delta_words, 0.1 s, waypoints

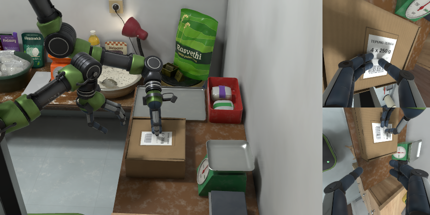R -161 880 1088, 56 83 -2, 83 -56 -5, 60, tips 0 -39 145, 12 37 147, -12 38 147. L -15 989 1190, 8 92 -39, 4 -39 -92, 10, tips 0 13 146, 12 -14 147, -12 -14 147. Base. Camera 1098, 0 60 80, 100 0 0

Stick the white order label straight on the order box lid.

R right 2 down 1 tipaway 0 open 1t500500500i500500500m500500500 L right 51 down 4 near 18 tipaway 0 open 9t500500500i500502499m500482504 B500500500
